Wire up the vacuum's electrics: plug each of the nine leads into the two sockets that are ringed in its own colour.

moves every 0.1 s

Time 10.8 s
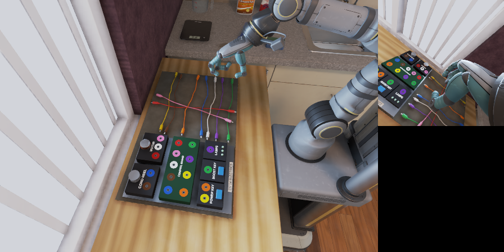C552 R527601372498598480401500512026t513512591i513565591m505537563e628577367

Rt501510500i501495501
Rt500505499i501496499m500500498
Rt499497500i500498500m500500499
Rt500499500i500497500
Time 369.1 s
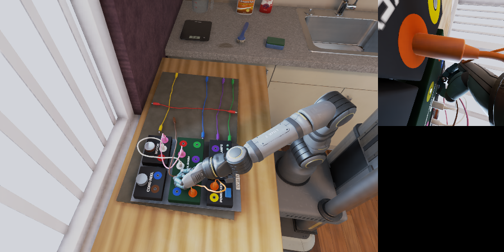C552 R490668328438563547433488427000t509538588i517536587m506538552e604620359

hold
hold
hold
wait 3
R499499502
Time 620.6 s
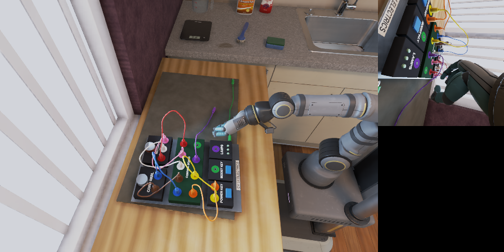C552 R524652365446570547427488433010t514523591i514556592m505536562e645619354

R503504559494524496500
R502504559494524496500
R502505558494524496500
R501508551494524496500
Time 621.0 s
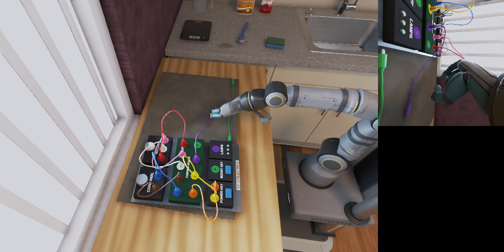C552 R526654387466576554409488459010t514523591i514556592m505536562e641619355

R499512542494524496500
R497514531494523496500
R496515522493523496500
R496515515493523496500
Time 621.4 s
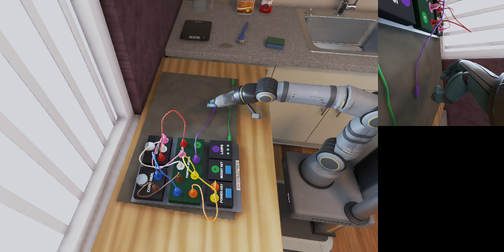C552 R526658399484582555402491485010t514523591i514556592m505536562e634619358

R495516512494524496500
R494518510494524496500
R494518509494524496500
R494517509495522497500
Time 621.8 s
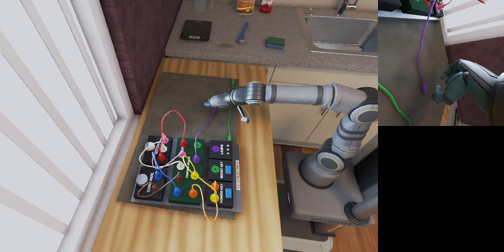C552 R525664402503586551401496512010t514523591i514556592m505536562e627620363

R495516508495519497500
R496512506497515498500
R498509504498510498500
R499505503499506499500
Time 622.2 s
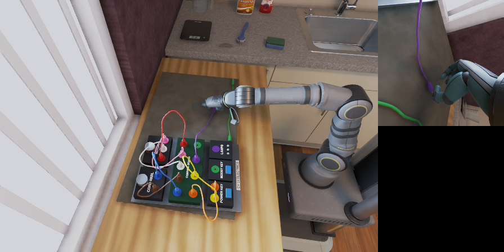C552 R524668404514588545405499531010t514523591i514556592m505536562e621622367

hold
hold
hold
R500503503502501499500
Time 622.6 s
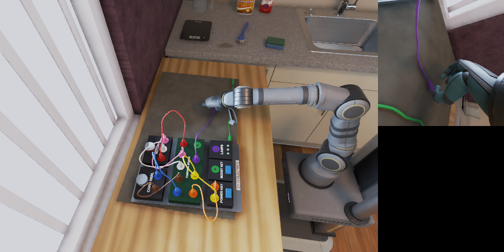C552 R524669404516588545406500533010t514523591i514556592m505536562e620622368

R501507505504501498500
R503514509508503497500
R504517511510503497500
R503518509508503497500
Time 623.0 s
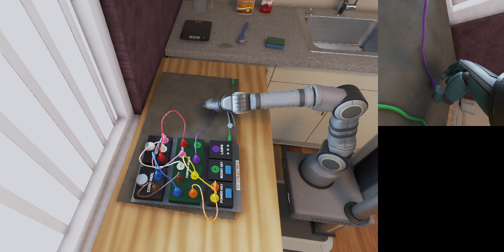C552 R525672407519584550407500536010t514523591i514556592m505536562e619622368

R501515505
R500511503
R500508501
hold
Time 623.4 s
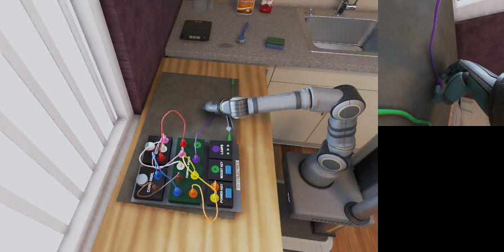C552 R526677408521582553407500537010t514523591i514556592m505536562e618623368

hold
hold
R500501501
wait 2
Rt500504500i500495500
hold
Ri501495500
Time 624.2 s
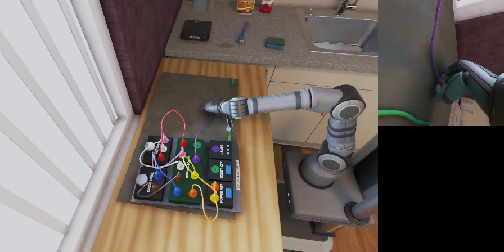C552 R526677408521582553407500537006t514526591i515554592m505536562e618623368

Ri501495500
Rt501502500i501495500
R500502500t500501500i500494500
Rt500502500i500494500
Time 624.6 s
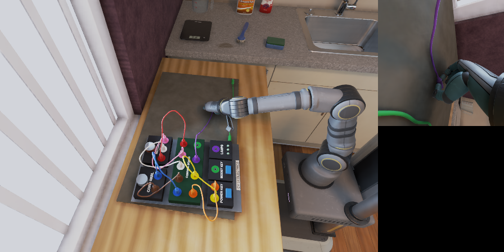C552 R526677408521582553407500537003t515528591i515551592m505536562e618623368

Rt500498500i501496500
Rt500503498i501495497m500500499
Rt501508495i502490494m500500497
Rt502512493i503487491
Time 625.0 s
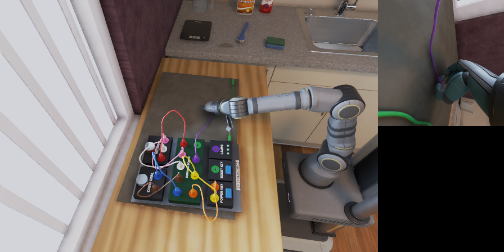C552 R525677408521582553407500537002t514529590i515549592m505536561e618623369

Ri503488493m500500497
R501499500t502512494i503487493m500500497
R501496500t501512494
R500490499m500500497
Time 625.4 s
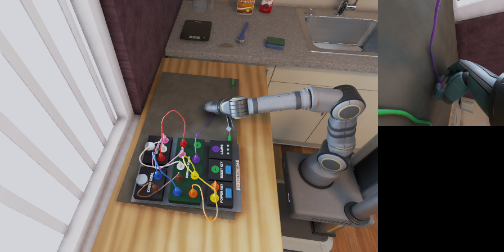C552 R526677408521582553407500537001t515529590i515549592m505536557e618623368

R499484499t500510495i502489494
R499483498t500506497i501493497m500500497
R499485499t500505497i501494497
R500489499m500500498
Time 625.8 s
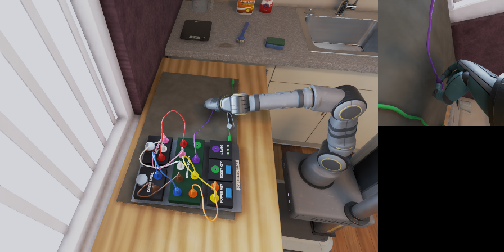C552 R526672408521582553407500537002t515528590i515548592m505536554e618623368

Rm500501498
R500497500
hold
hold
hold
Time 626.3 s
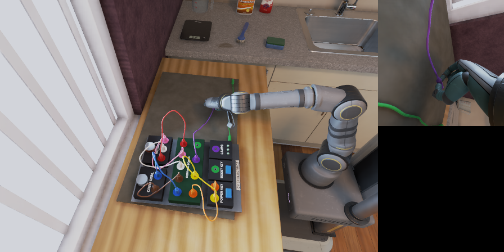C552 R526670408521582553407500537002t515528590i515548592m505537553e618623368

R500497497497498503500
R500493494494497506500
R501488489490495510500
R502485485487493513500
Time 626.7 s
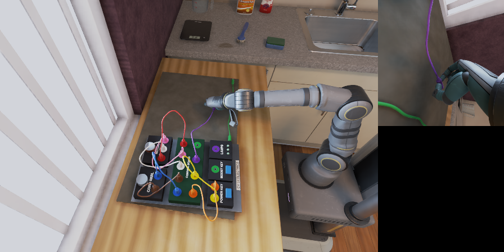C552 R525668405514587548406496534002t515528590i515548592m505537553e621622367

R502483483485492515500
R502482482484491516500
R501483481484492517500
R501483481484492517500
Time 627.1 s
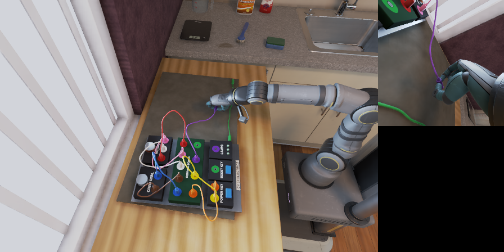C552 R525663398493594532405484526002t515528590i515548592m505537553e630620361

R502484481483492516500
R502485482483492516500
R501486481483492516500
R500486479483493516500
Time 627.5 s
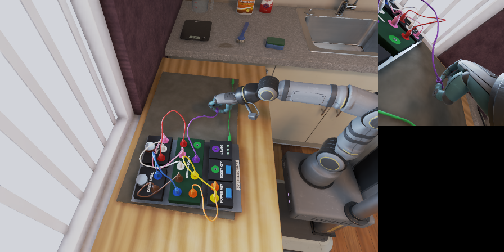C552 R525658391473596513407471522002t515528590i515548592m505537553e636619357

R500486476481495514500
R500487473479497512500
R500489470477498511500
R500491469477498510500
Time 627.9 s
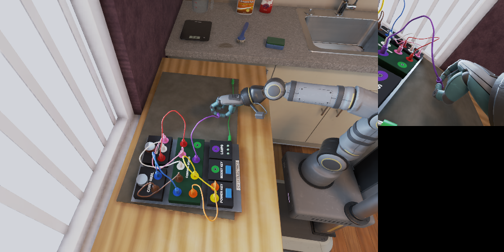C552 R525654381460591490411463526002t515528590i515548592m505537553e641619355

R500492468477498510500
R500493468477498509500
R499494468477498509500e509501497
R499497469477498509500
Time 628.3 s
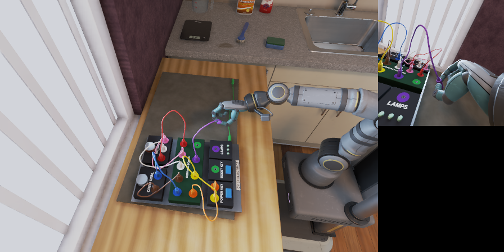C552 R525652370451580467414461534002t515528590i515548592m505537553e644619355

R498502473477499505500
R498505477477500500500
R497509481477501496500
R496511484477501493500
